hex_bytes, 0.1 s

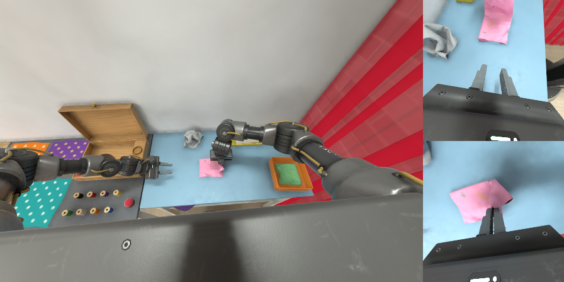R 50 737 343, 1 99 12, 100 -1 2, 4. L -229 733 293, 70 68 20, 8 21 -98, 30. Base. Head -5 57. Camera 838, 0 84 54, 100 0 0

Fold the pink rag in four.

8027FB802800800800FFF800800800800800800B99800800800800800
